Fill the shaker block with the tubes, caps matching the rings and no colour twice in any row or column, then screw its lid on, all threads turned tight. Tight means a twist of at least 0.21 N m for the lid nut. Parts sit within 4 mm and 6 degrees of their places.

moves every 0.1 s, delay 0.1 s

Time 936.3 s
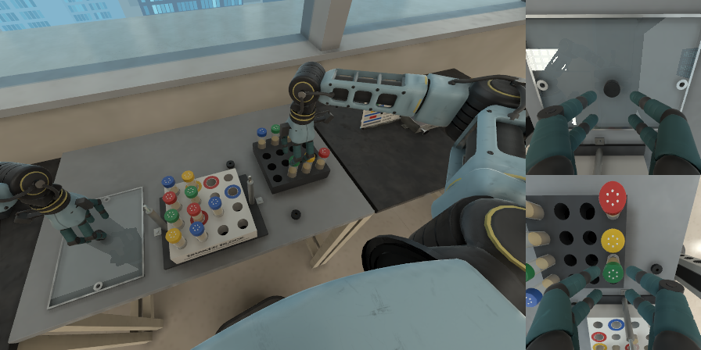C554 R527620354500600500532500405033t519475631i519525631m481524631r481476631e594557316 L389641307500600500470500595043t519529631i519470631m481470631r481530631e384555237

hold
R502509499t500505500i500495500m500495500r500506500
R503518500
R503522500t500506500i500495500
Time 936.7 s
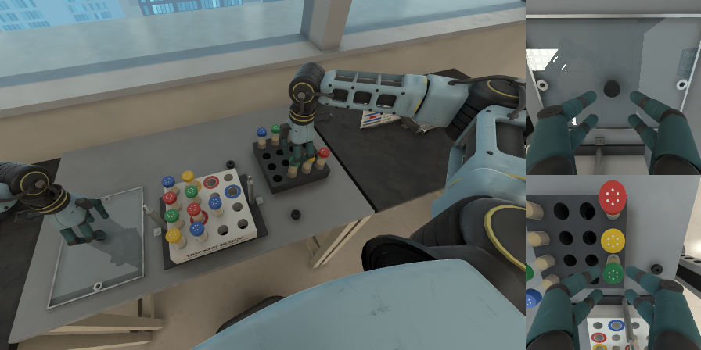C554 R528623354500600500532500405027t519479631i519522631m481522631r481479631e594558316 L389641307500600500470500595043t519529631i519470631m481470631r481530631e384555237

R502519500t500506500i500495500m500495500r500506500
R501512499t500506500i500495500m500495500r500505500
Rt500506500i500495500m500495500r500506500
Rt500506500i500495500m500495500r500506500
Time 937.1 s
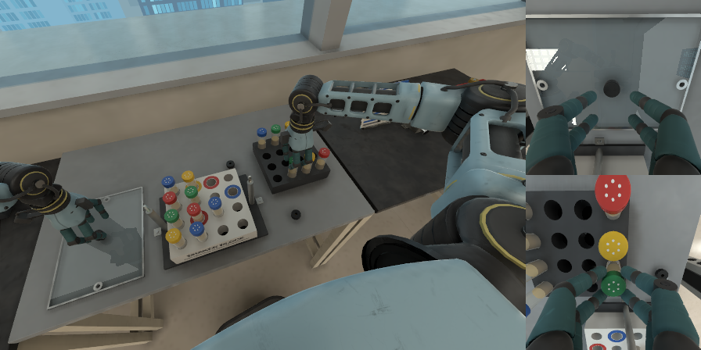C554 R528628354500600500532500405016t519485631i519517631m481517631r481484631e593559316 L389641307500600500470500595043t519529631i519470631m481470631r481530631e384555237

Rt500506500i500495500m500495500r500506500
R500500499t500503498i500495498m500495498r500505498
R500499499t500507497i500488495m500488495r500512495
R500490499t500511494i500481491m500481491r500518491
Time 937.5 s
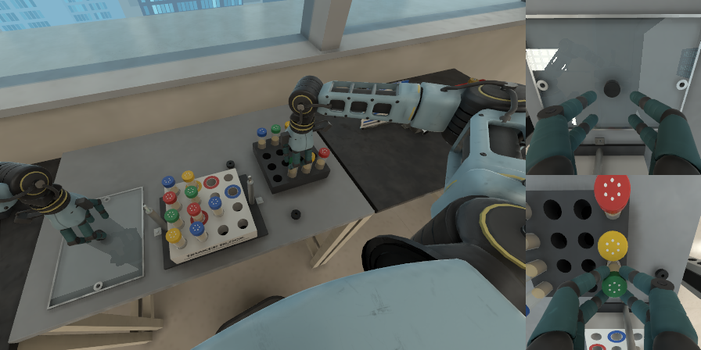C554 R528628354500600500532500405011t519488631i519515631m481515631r481487632e594559317 L389641307500600500470500595043t519529631i519470631m481470631r481530631e384555237

R500478498t500512494i500481491m500481491r500519490
R498461497t499512495i500481492m500481492r500519491
R494449493i500482492m500482492r500519491
R484447484
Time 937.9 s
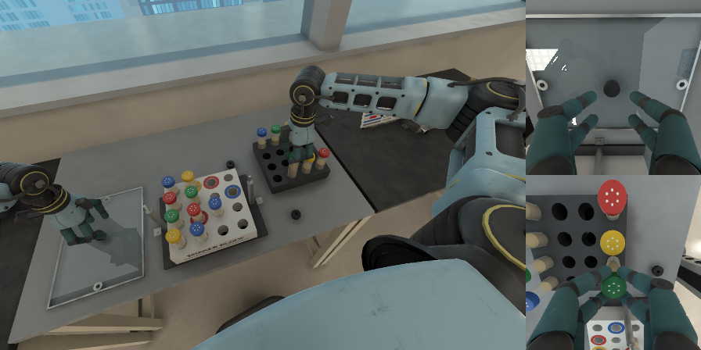C554 R527618353500600500532500405006t519491630i519512630m481513630r481489631e594557316 L389641307500600500470500595043t519529631i519470631m481470631r481530631e384555237

R473451473e487484508
R465457465
R460460460
R458462459
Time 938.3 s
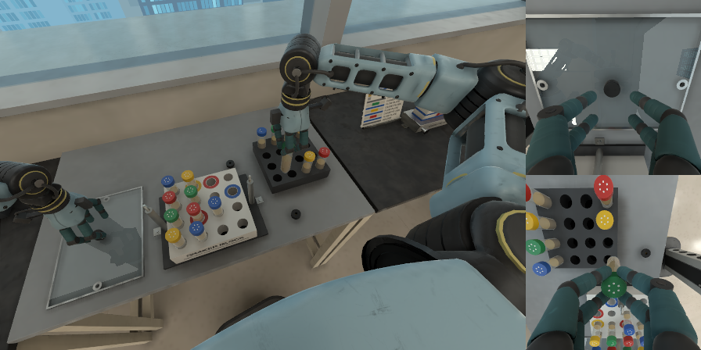C554 R519603345500600501532501405006t519491630i519512630m481513630r481489631e591553318 L389640307500600500470500595043t519529631i519470631m481470631r481530631e384554237

R457464458
R457468457
R456476455
R456494455
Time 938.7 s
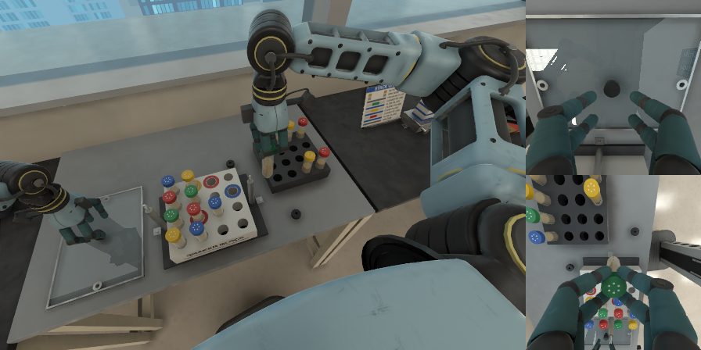C554 R504592332500600501532501405006t519491630i519512630m481513630r481489631e581548323 L389640307500600500470500595043t519529631i519470631m481470631r481530631e384554237

R456513456
R457529457
R459537459e454508509
R461539460e452510506
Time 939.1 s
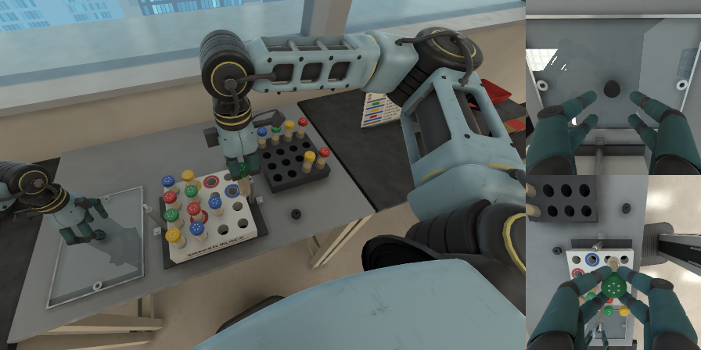C554 R490596318501600501532500405006t519491630i519512630m481513630r481489631e567546328 L389640307500600500470500595043t519529631i519470631m481470631r481530631e384554237

R464538463e453512503
R470532468e461511501
R477524476
R487515485
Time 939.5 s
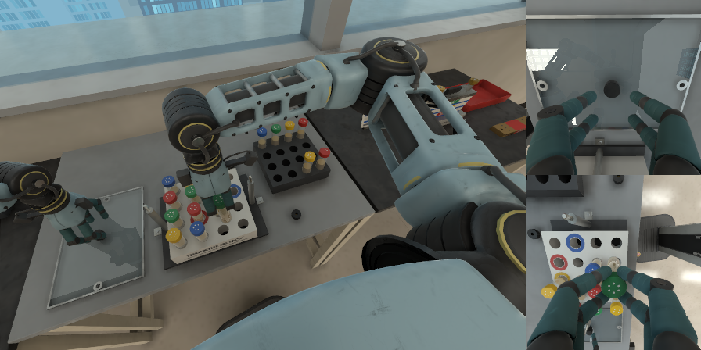C554 R478608307501600500532500405006t519491630i519512630m481513630r481489631e552550330 L390641307500600500470500595043t519529631i519470631m481470631r481530631e384554237

hold
R499502497
hold
hold
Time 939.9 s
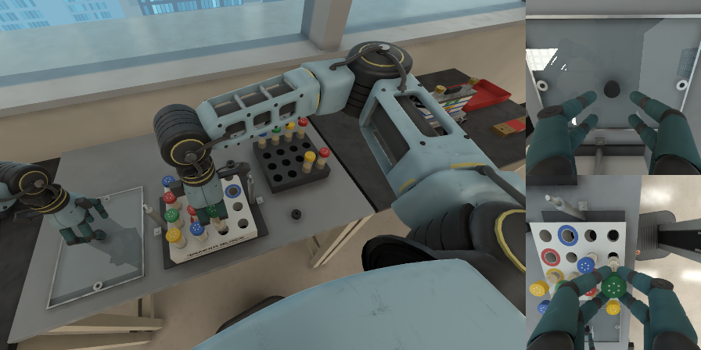C554 R475611304500600500532500405006t519491630i519512630m481513630r481489631e547551330 L390640307500600500470500595043t519529631i519470631m481470631r481530631e384554237

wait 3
R502500500
hold
R502500500
R502499500
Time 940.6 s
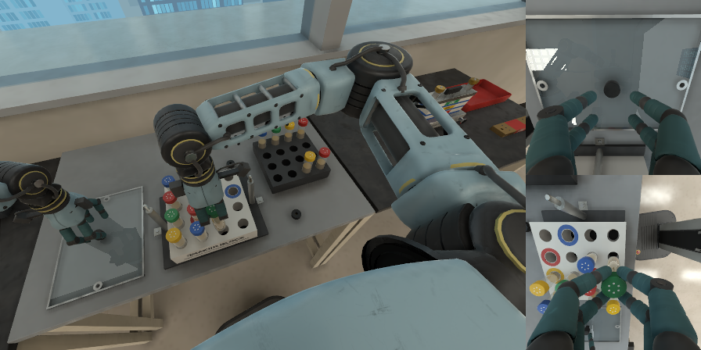C554 R475611305500600500532500405006t519491630i519512630m481513630r481489631e547551330 L390640307500600500470500595043t519529631i519470631m481470631r481530631e384554237

hold
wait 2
R502509500
R503520501
R504533501
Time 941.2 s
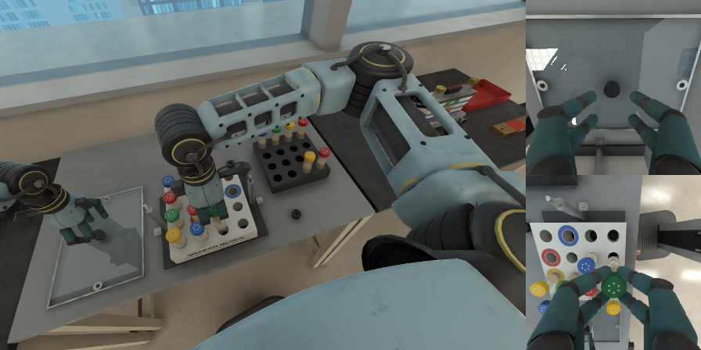C554 R475611305500600500532500405006t519491630i519512630m481513630r481489631e547551330 L390640307500600500470500595043t519529631i519470631m481470631r481530631e384554237

R503539501
R502536500
R502528499
R502516499
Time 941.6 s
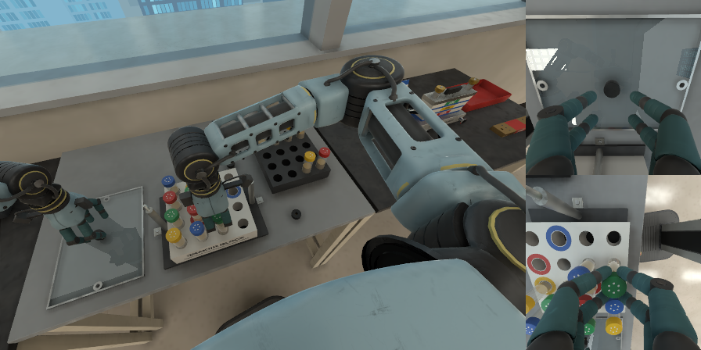C554 R476623305500600500532500405006t519491630i519512630m481513630r481489631e547557330 L390640307500600500470500595043t519529631i519470631m481470631r481530631e384554237

hold
R501502499
hold
hold
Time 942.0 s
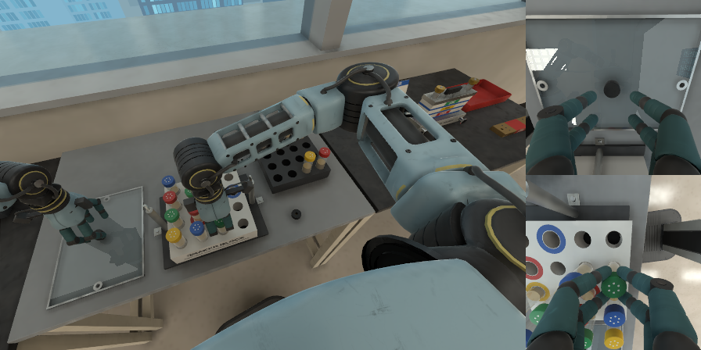C554 R476627305500600500532500405006t519491630i519512630m481513630r481489631e547559330 L390640307500600500470500595043t519529631i519470631m481470631r481530631e384554237

hold
R501498500t499508496i500485493m500485493r500516492
R501495500t499499499i500495497m500495497r500505497
R502486500t499489501i500507500m500507500r500492500
R504476501t499486501i500512501m500512501r500487501
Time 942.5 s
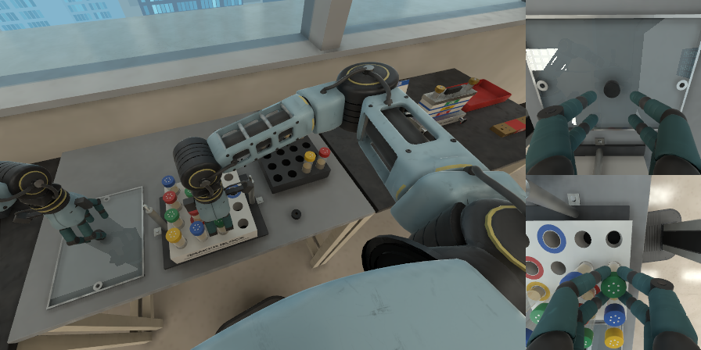C554 R476627305500600500532500405008t519489630i519513630m481513630r481487631e547559330 L390640307500600500470500595043t519529631i519470631m481470631r481530631e384554237

R512469509t499486501i500513501m500513501r500487500
R523468518t500492500m500509501r500491500
R536474530t500498500i500504500m500503500r500497500
R547481538
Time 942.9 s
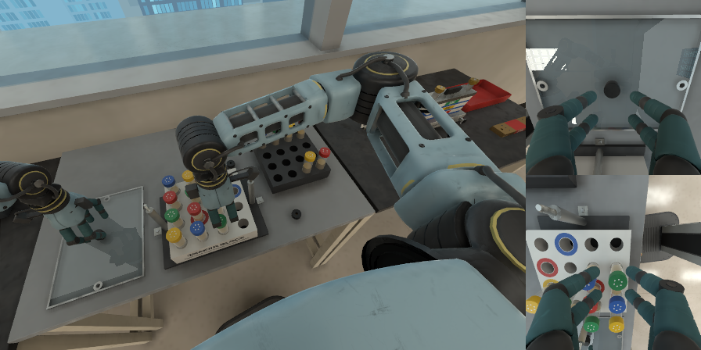C554 R481617309500600500532500405034t518474631i519525631m481525631r481475631e552555330 L390640307500600500470500595043t519529631i519470631m481470631r481530631e384554237

R553489543i500499500
R555494545
R556497546e557498483
R556500546
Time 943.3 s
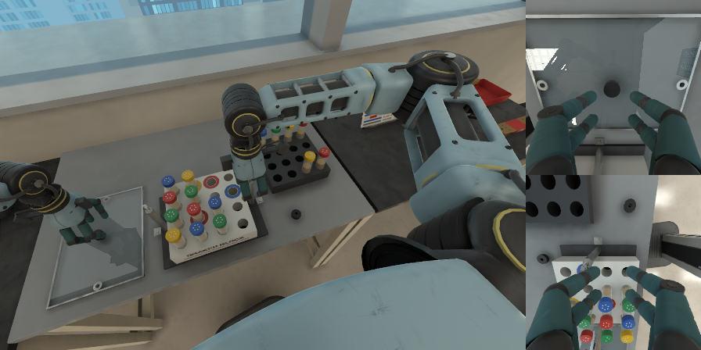C554 R497613323499600500532500405033t518475631i519525631m481525631r481475631e571553327 L389640307500600500470500595043t519529631i519470631m481470631r481530631e384554237

R555504545
R555507545
R555511545
R555512545
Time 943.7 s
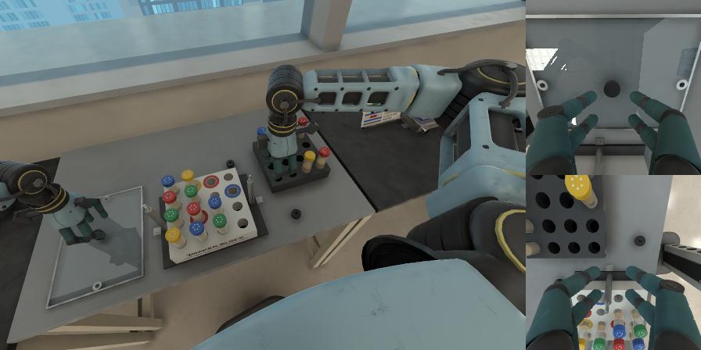C554 R515614338499600500532500405033t518475631i519524631m481525631r481475631e588553320 L389640307500600500470500595043t519529631i519470631m481470631r481530631e384554237

R554513544
R551512542
R543510535e512501491
R533508527e507499494
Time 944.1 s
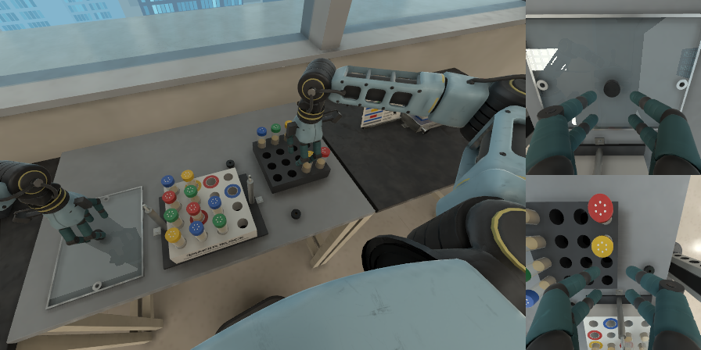C554 R533618352499600500532500405033t518475631i519524631m481525631r481475631e598555313 L389640307500600500470500595043t519529631i519470631m481470631r481530631e384554237

R520505516
hold
hold
hold
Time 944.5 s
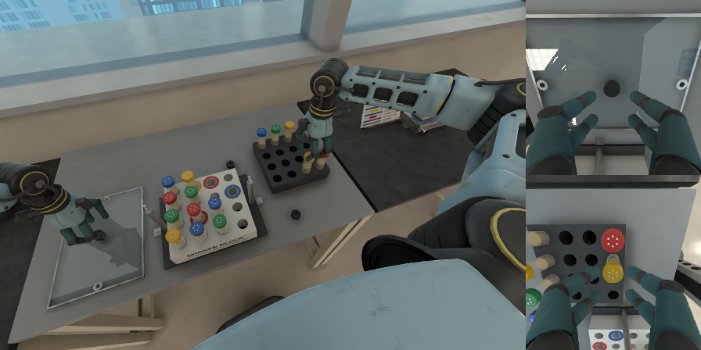C554 R540620358500600500532500405033t518475631i519524631m481525631r481475631e600556311 L389641307500600500470500595043t519529631i519470631m481470631r481530631e384555237

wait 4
R499499498
hold
hold
hold
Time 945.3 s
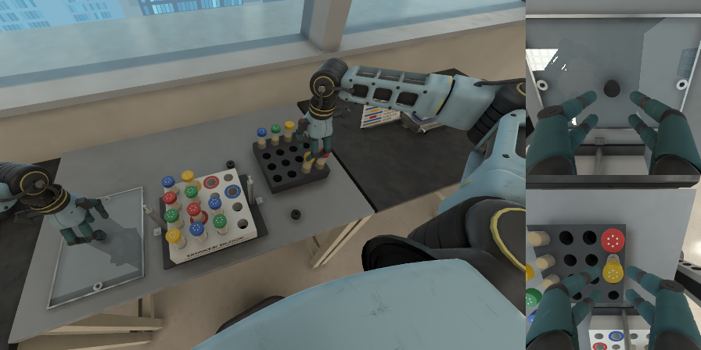C554 R539620358500600500532500405033t518475631i519524631m481525631r481475631e600556311 L389641307500600500470500595043t519529631i519470631m481470631r481530631e384555237

R502509500t500505500i500495500m500496500r500505500
R503517500
R503522500t500505500m500496500r500505500
R502519499t500505500i500495500m500496500r500505500
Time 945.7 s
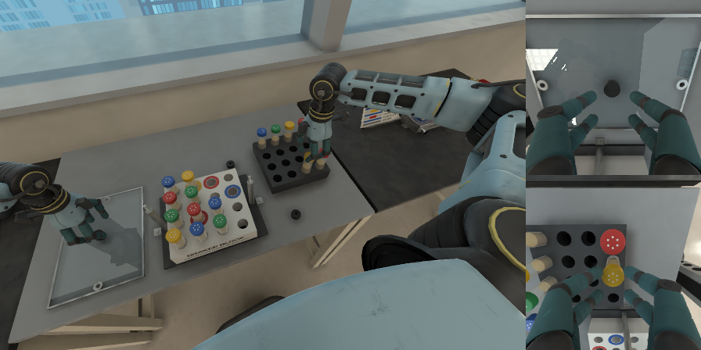C554 R540624358500600500532500405025t518479631i519521631m481522631r481479631e600556311 L389641307500600500470500595043t519529631i519470631m481470631r481530631e384555237

R501512499t500505500i500496500m500496500r500505500
Rt500505500i500496500m500496500r500505500
R500501499t500505500i500496500m500496500r500505500
Rt500505500i500496500m500496500r500505500
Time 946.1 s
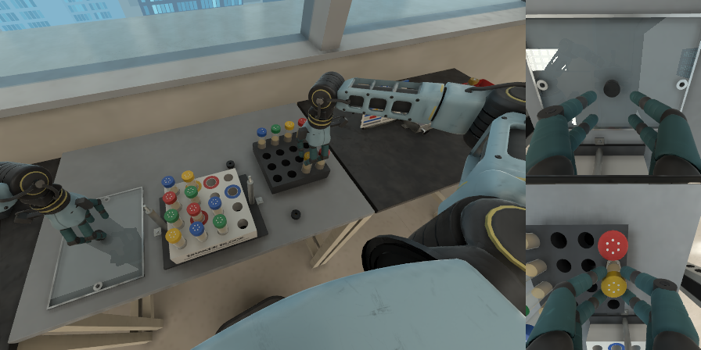C554 R540628358500600500532500405015t518485631i519516631m481518631r481484631e599558312 L389641307500600500470500595043t519529631i519470631m481470631r481530631e384555237

Rt500505500i500495500m500496500r500505500
R500498499t500502499i500497499m500498499r500503499
R500489499t500506497i500489496m500490496r500510496
R499476498t500510495i500483492m500483493r500517492
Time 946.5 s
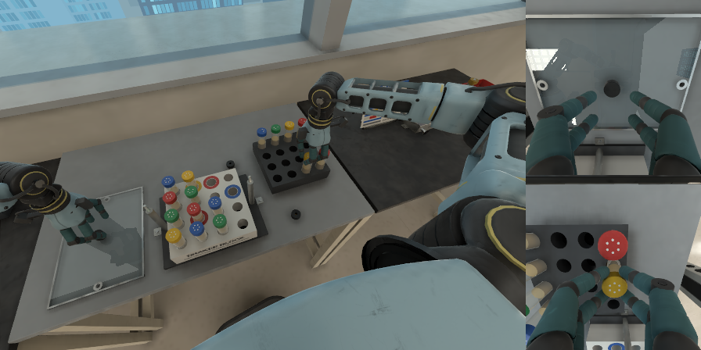C554 R540628358500600500532500405011t518488631i519515631m481516631r481487631e599558312 L389641307500600500470500595043t519529631i519470631m481470631r481530631e384555237

R496459497t500512495i500481491m500481492r500519491
R490448494t500507497i500489495m500488495r500512494
R474448489t500507497i500487495m500487495r500514494
R458455483t500508496i500485493m500485493r500516492
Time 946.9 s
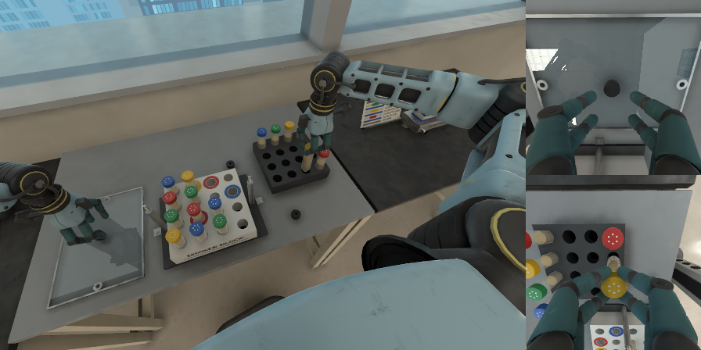C554 R537613357500600501532501405006t519490630i519512630m481514630r481488631e599555312 L389641307500600500470500595043t519529631i519470631m481470631r481530631e384555237

R445463479t500509495i500484492m500483492r500518491e468487524
R440467476t499509496e461484526
R438468475m500484493
R438469474
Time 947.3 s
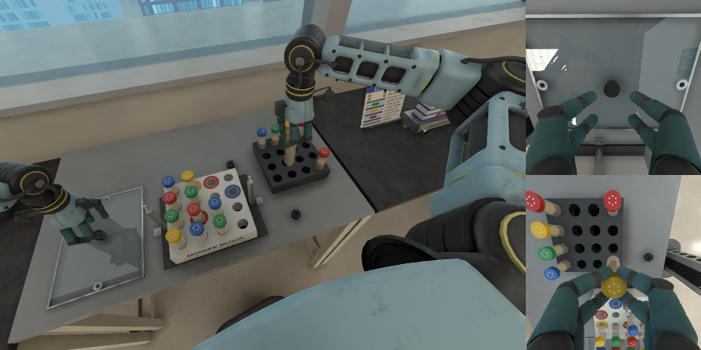C554 R521602351500600500532500405005t519491629i519512630m481513630r481488630e592552318 L389641307500600500470500595043t519529631i519470631m481470631r481530631e384555237

R439470475
R438471475
R438480475
R437493475e443490511
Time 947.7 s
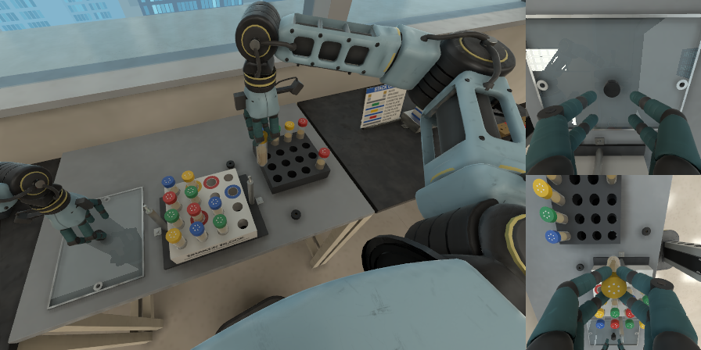C554 R500592343501600500532500405005t519491629i519512630m481513630r481488630e576546325 L389641307500600500470500595043t519529631i519470631m481470631r481530631e384555237

R441514476
R445531478
R451543479
R455546481
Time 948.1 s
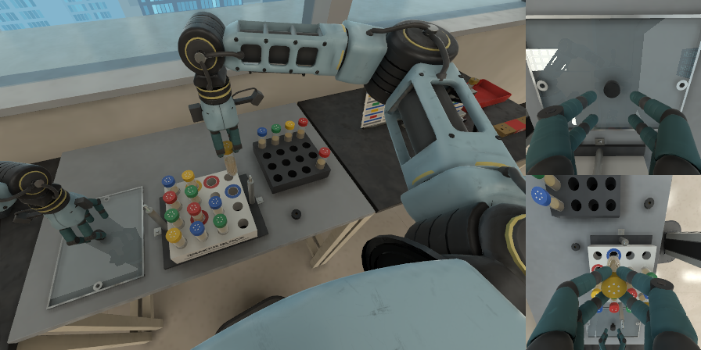C554 R478598335501600500532500405005t519491629i519512630m481513630r481488630e554546329 L390640307500600500470500595043t519529631i519470631m481470631r481530631e384554237

R463540485
R472531488
R484519493
hold
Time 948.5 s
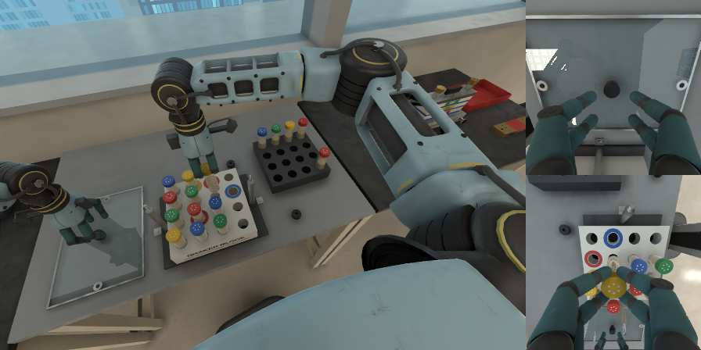C554 R467609331501600500532500405005t519491629i519512630m481513630r481488630e544550329 L390640307500600500470500595043t519529631i519470631m481470631r481530631e384554237

R500503499
Rt499505498i500490496m500490496r500512495
hold
hold
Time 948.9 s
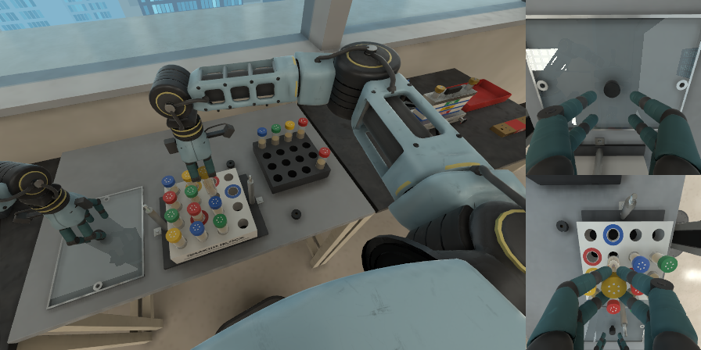C554 R466611331500600500532500405005t519491629i519512630m481514630r481488630e542551329 L390640307500600500470500595043t519529631i519470631m481470631r481530631e384554237

Rm500489496
hold
R502500500
R503500500
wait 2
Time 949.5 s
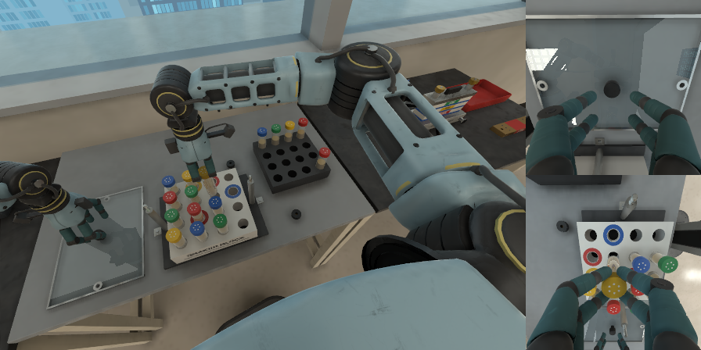C554 R466611331500600500532500405005t519491629i519512630m481514630r481488630e543551329 L390640307500600500470500595043t519529631i519470631m481470631r481530631e384554237

hold
R502508500
R504519501
R504532502
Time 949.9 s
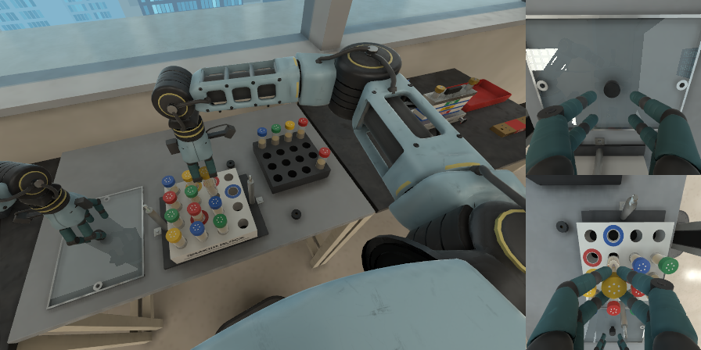C554 R467612331500600500532500405005t519491629i519512630m481514630r481488630e543551329 L390640307500600500470500595043t519529631i519470631m481470631r481530631e384554237

R504538502
R503536501i500488495m500488495r500513494
R502529500t500507497i500486494m500486494r500515493
R502517499t500508496i500485493m500484493r500517492
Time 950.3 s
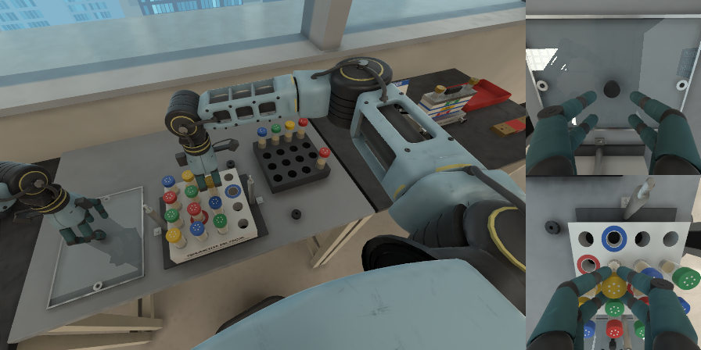C554 R468624332500600500532500405005t519490629i519512630m481514630r481488630e543556329 L390640307500600500470500595043t519529631i519470631m481470631r481530631e384554237

Rt500509496i500484493m500483493
Rt499507497i500487494m500486494r500515493
Rt499505498i500490496m500490496r500512495
hold
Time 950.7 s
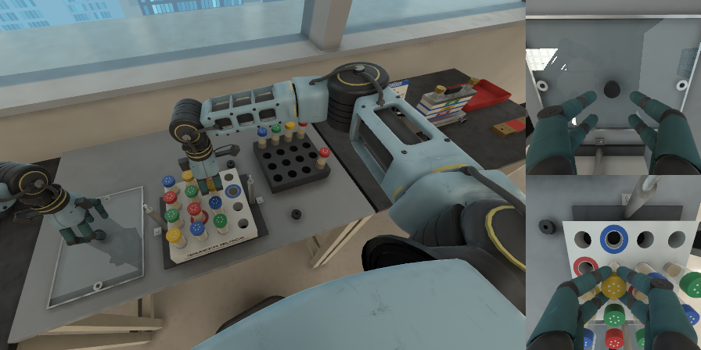C554 R468627332500600500532500405005t519491629i519512630m481513630r481488630e543558329 L390640307500600500470500595043t519529631i519470631m481470631r481530631e384554237

hold
R501498500t499503499i500491497m500491497r500510496
R501496500t499496500i500500499m500499499r500501498
R502487500t499488501i500509500m500507500r500491500
R504477500t500486501i500512501m500510501r500488501
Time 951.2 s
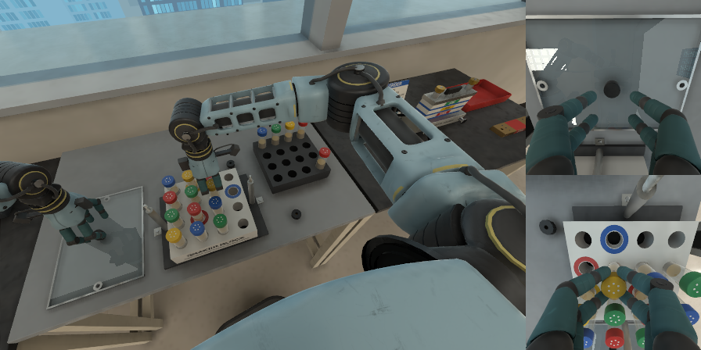C554 R468627332500600500532500405008t519488630i519513630m481515630r481486630e543558329 L390640307500600500470500595043t519529631i519470631m481470631r481530631e384554237

R513468504t500487501i500513501m500511501r500488501
R525465508t500494501i500507501m500507501r500493501
R541471514t500499500i500503500m500503500r500497500
R554480519
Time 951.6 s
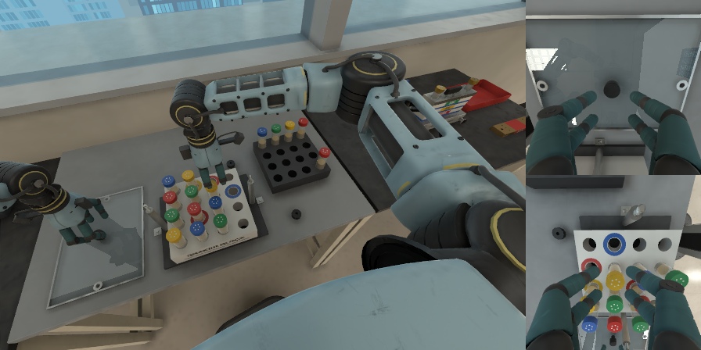C554 R472617334500600500532501405034t519475631i519525631m481525631r481475631e547554330 L390640307500600500470500595043t519529631i519470631m481470631r481530631e384554237

R562489522t500501500e555493497
R565495523r500501500
R565499523
R565502523
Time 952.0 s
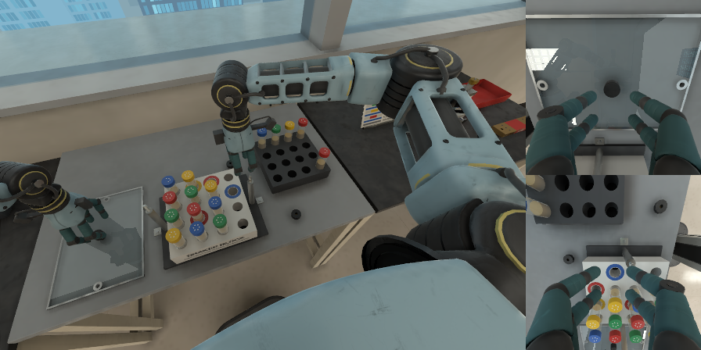C554 R492613341499600500532501405033t519476631i519525631m481525631r481475631e565552329 L389640307500600500470500595043t519529631i519470631m481470631r481530631e384554237

R565504523
R566507522
R565508522
R565509522
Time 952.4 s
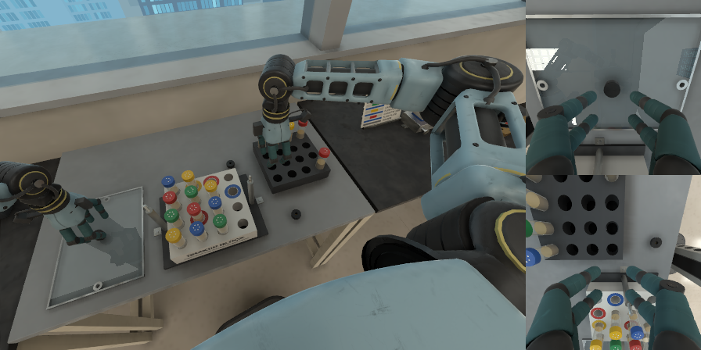C554 R513614348499600500532500405033t519476631i519525631m481525631r481476631e583553323 L389640307500600500470500595043t519529631i519470631m481470631r481530631e384554237

R564509523
R564509522
R562509522
R559508520
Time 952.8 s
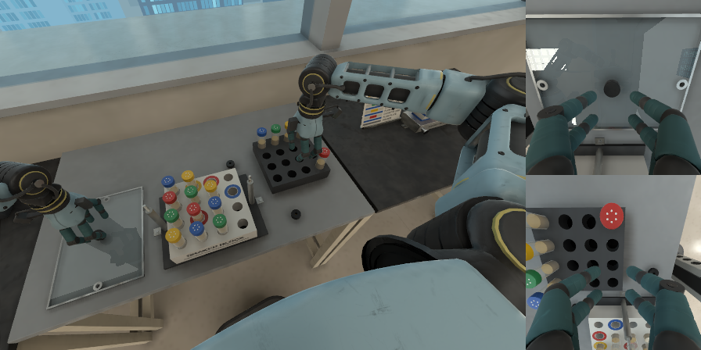C554 R534618356499600500532500405033t519476631i519525631m481525631r481476631e597555314 L389640307500600500470500595043t519529631i519470631m481470631r481530631e384554237

R549506517
R538505512
R522502507
R510501503
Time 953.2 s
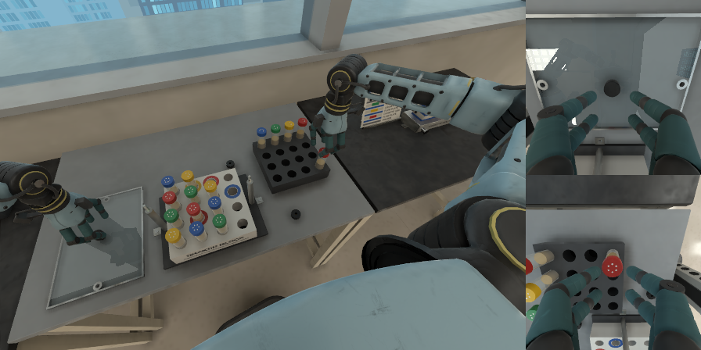C554 R550620361499600500532500405033t519476631i519525631m481525631r481476631e604556307 L389640307500600500470500595043t519529631i519470631m481470631r481530631e384554237

hold
hold
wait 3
R499499498
R498499498
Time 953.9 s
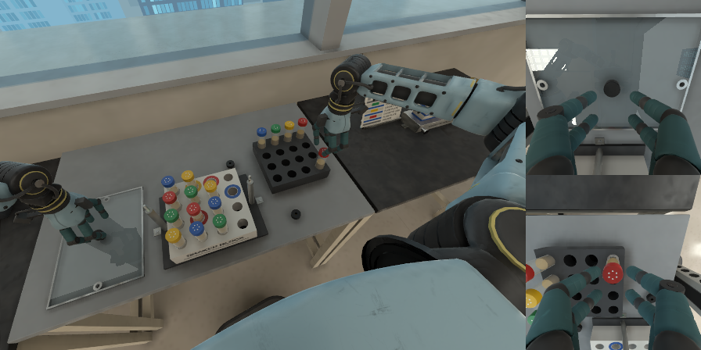C554 R552620362500600500532500405033t519476631i519525631m481525631r481476631e604556306 L389640307500600500470500595043t519529631i519470631m481470631r481530631e384554237

hold
hold
hold
hold
R502508500t500505500i500495500m500496500r500505500
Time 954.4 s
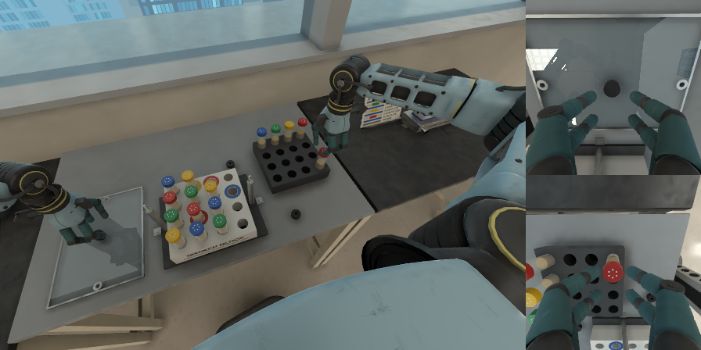C554 R552620362500600500532500405033t519476631i519525631m481525631r481476631e604556306 L389640307500600500470500595043t519529631i519470631m481470631r481530631e384554237

R503517501
R503521501t500505500r500505500
R502519500t500505500i500495500m500496500r500505500
R501511499t500505500i500495500m500496500r500505500
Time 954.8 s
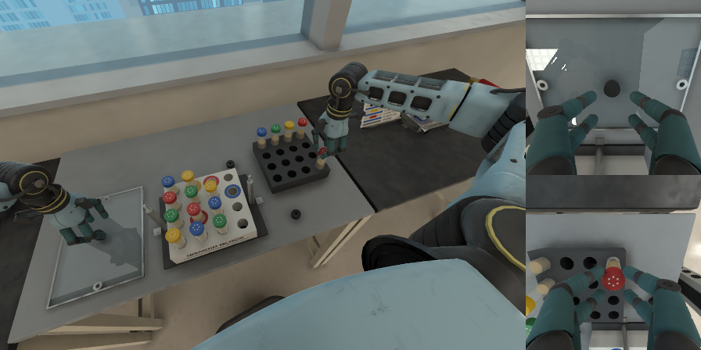C554 R552625362500600500532500405023t519481631i519520631m481521631r481481631e604557307 L389640307500600500470500595043t519529631i519470631m481470631r481530631e384554237

Rt500505500r500505500
R500501499t500505500i500495500m500496500r500505500
Rt500505500i500495500m500496500r500505500
R500500499t500505500i500500501r500505500
